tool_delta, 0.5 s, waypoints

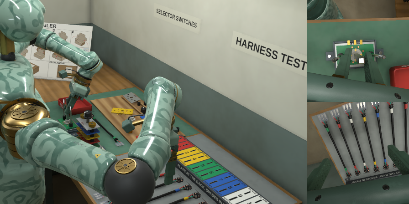R 46 575 853, 0 100 0, -48 0 88, 110. L -298 678 1380, -42 90 -14, -29 2 96, 25. Base. Camera 764, 3 41 91, 100 -6 0

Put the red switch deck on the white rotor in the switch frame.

R500500500 L501483428483496535500 B500500500
